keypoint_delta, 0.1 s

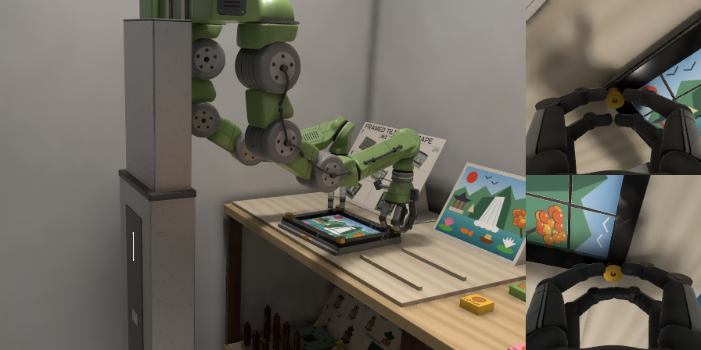R 398 535 1647, -1 100 0, 71 0 71, 18, tips 19 -17 131, 18 17 130, -18 6 130, -18 -5 129. L 250 536 1873, 0 100 0, -13 0 -99, 19, tips 18 19 130, 18 -16 130, -18 -9 126, -18 10 126. Base. Camera 581, 1 22 97, 100 -3 0

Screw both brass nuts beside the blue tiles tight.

R501500499511499510490499488t500509494i497486492m500489493r500510493 L498500497505500513494500484t500494497i500507497m500500501r500500501
